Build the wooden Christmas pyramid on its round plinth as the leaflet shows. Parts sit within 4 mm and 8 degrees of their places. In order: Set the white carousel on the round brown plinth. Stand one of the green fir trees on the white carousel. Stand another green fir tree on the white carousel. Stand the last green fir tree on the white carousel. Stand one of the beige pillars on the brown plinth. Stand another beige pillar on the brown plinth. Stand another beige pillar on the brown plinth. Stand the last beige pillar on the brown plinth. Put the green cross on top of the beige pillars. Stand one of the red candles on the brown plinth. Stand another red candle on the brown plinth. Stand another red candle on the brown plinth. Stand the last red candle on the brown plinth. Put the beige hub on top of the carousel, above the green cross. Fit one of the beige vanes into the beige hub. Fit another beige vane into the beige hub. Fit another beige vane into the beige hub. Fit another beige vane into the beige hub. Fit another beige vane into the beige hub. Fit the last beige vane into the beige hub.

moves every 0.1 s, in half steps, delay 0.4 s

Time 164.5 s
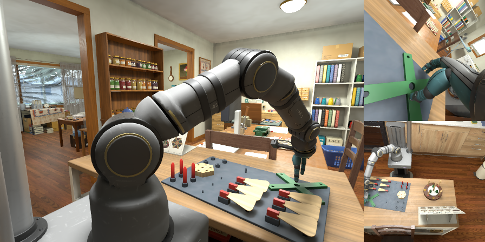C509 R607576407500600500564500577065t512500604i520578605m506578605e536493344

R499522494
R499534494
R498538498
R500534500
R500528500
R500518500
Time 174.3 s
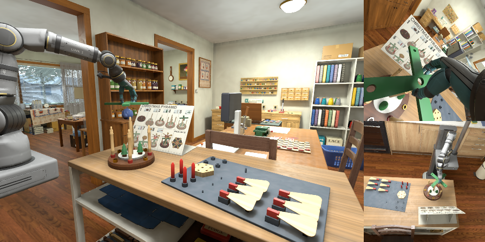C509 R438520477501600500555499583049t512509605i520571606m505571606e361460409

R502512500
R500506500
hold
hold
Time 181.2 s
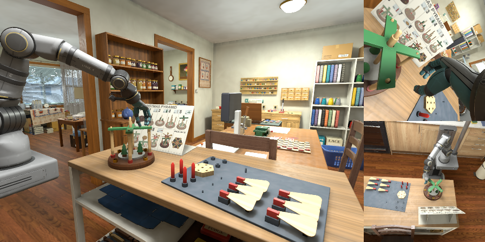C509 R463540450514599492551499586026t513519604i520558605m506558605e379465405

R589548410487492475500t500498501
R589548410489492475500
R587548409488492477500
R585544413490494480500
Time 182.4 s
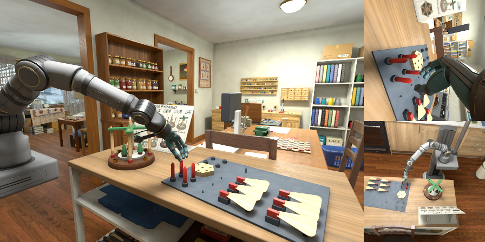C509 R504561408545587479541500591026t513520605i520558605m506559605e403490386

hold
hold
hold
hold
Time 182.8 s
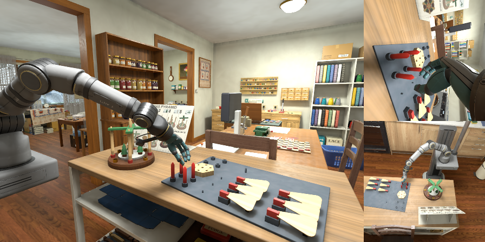C509 R505563407546586479541501591026t513520605i520558605m506559605e403491386

hold
hold
R500498502
hold
hold
R500500502
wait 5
R499512506
R500524510
R500540510
R501546506
R502544502
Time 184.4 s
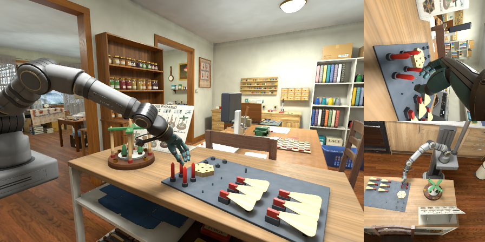C509 R505563407546586479541501591026t513520605i520558605m506559605e403491386

R500536502
R500520502
R500510502
hold
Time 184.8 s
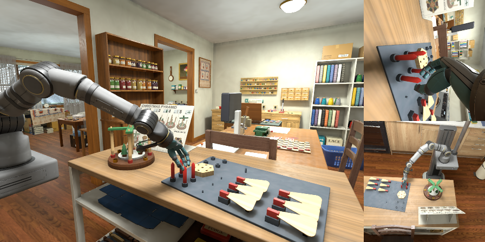C509 R505570409546586479541501591026t513520605i520558605m506559605e405495385

hold
hold
Rt500506500i500496500m500496500
hold
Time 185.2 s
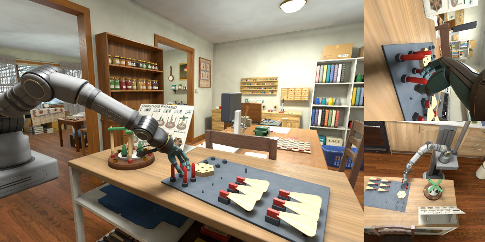C509 R505573409546586479541501591026t513520605i520558605m506559605e406496385

Rt500506500i500496500m500496500
Rt500505500i500496500m500496500
Rt500505500i500496500m500496500
Rt500505500i500496500m500496500
Rt500505500i500495500m500496500
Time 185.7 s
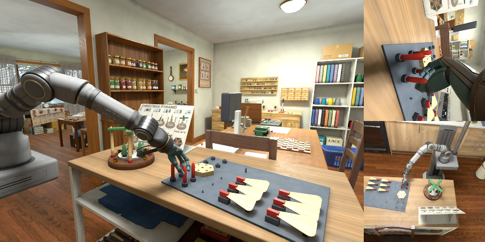C509 R505573409546586479541501591016t513526605i520555605m506555605e406496385

Rt500500499i500497500m499500500
Rt500505498i500499499m500499499
Rt501510496i499498498m500497498
Rt501510497
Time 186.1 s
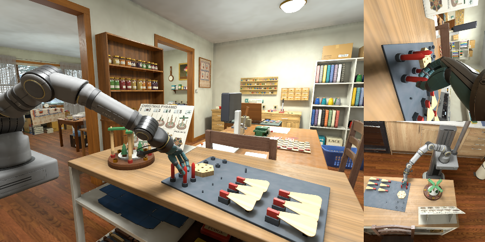C509 R505573409546586479541501591010t513529605i520551606m506552605e406496385

Rt501507498
hold
hold
R500484502
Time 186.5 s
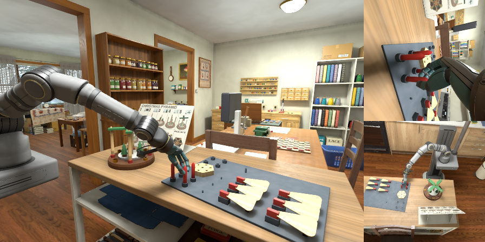C509 R505573409546586479541501591008t513531604i520551605m506551605e406496385

R500468502i500496499
R497444504500502500500
R493430505
R479408514502508500500t501507498
R463396523502512500500
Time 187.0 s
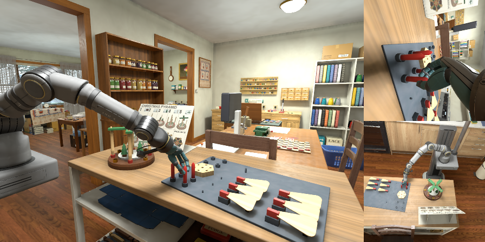C509 R505572409546586479541501591008t513530604i520551605m506551605e405495385

R443394540502520500500
R426402553500526502500t501509498i499496499m499496499
R414418564500532502500
R408432574500536502500
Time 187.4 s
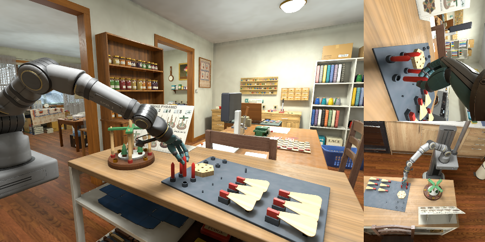C509 R503560410545587478543500590008t513530604i520551605m506551605e400485388

R404446581500536502500t501508497i499495499
R405454587502536502500
R408458594502536502500
R411460599502536500500
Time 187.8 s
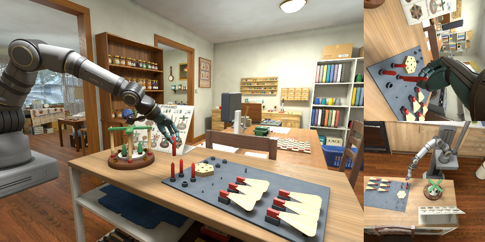C509 R491544418541587472556500583008t513531604i520551605m505551605e386470400

R418462604502536500500e437486539
R426462608502538500500e456492526
R435460612502538500500
R440460617500538500500
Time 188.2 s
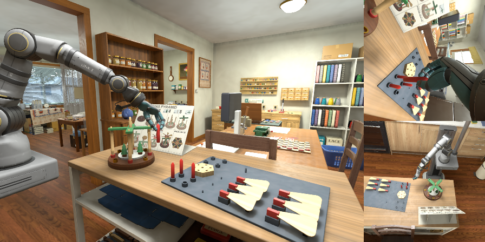C509 R475536433533587464572501569008t513531604i520551605m505551605e370463414

R447460622500536500500
R453462625502536500500
R462468629502536500500
R470480631502536500500
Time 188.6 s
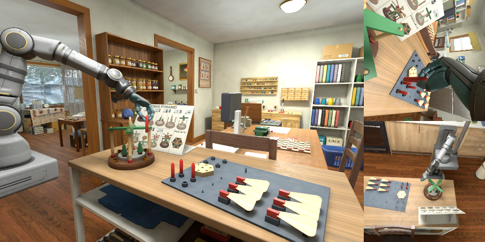C509 R462530451525588459585500552008t513531604i520551605m505551605e364462419

R481504629500536500500
R488532624500536500500
R494570601502534500500
R497600575502534498500
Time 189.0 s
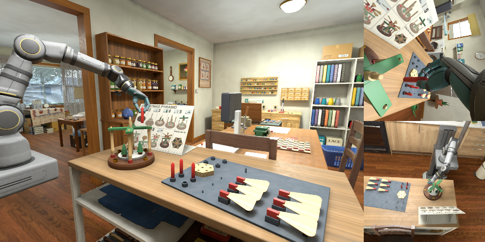C509 R454523472516588455594500533008t513531604i520551605m505551605e367467431

R502620543502532498500
R502628521502528498500
R505624507502522500500
R504612501502514500500
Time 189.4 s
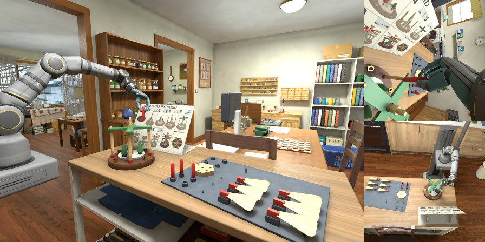C509 R452530492506588453599500513008t513531604i520551605m505551605e374483449

R502588500500508500500
R500562500
R500536500
R500520498
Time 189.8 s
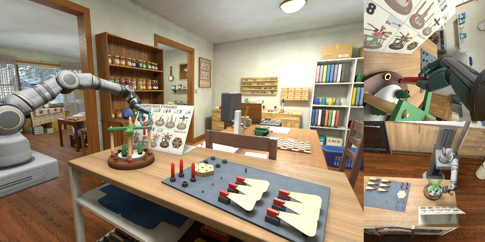C509 R452551496499588453600500496008t513531604i520551605m505551605e378496456

R500510498
R500506498
hold
hold
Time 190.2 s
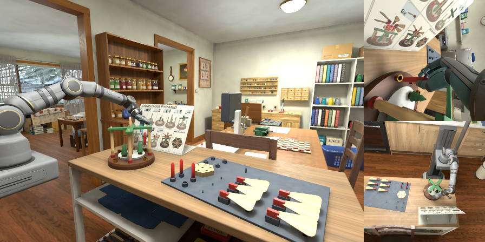C509 R452561496498588453600499494008t513531604i520551605m505551605e378499458

hold
hold
hold
R502500498
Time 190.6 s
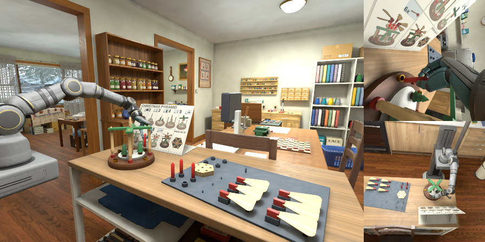C509 R452563496498588453600500494007t513531604i520551605m505551605e378500458

hold
Rt500507498i499494498
hold
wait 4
R500500498502504498500
